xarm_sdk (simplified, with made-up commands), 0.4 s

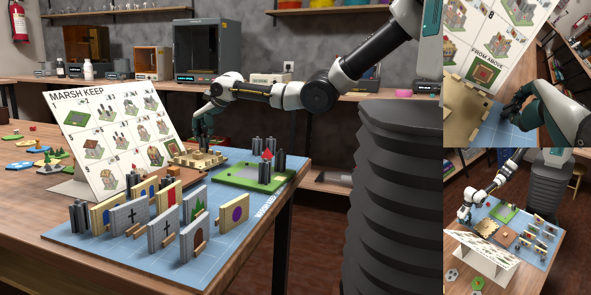R 617 -463 66, 0 0 -100, 94 -34 0, 18, tips 15 29 124, 24 62 125, 7 63 125, -10 40 64, -21 39 57. Base. Camera 248 633 357, 26 -93 -27, -96 -27 0
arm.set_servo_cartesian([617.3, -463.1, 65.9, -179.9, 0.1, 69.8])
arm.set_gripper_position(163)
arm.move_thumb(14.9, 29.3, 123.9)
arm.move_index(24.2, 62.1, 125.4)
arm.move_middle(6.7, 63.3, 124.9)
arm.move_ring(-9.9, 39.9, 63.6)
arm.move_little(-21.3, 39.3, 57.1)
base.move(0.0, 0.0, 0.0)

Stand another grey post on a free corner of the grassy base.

arm.set_servo_cartesian([585.6, -440.7, 115.7, -180.0, 0.1, 70.9])
arm.set_gripper_position(28)
arm.move_thumb(17.1, 49.2, 117.2)
arm.move_index(21.8, 50.1, 121.3)
arm.move_middle(6.2, 54.1, 120.9)
arm.move_ring(-9.8, 39.9, 58.9)
arm.move_little(-20.9, 39.3, 54.3)
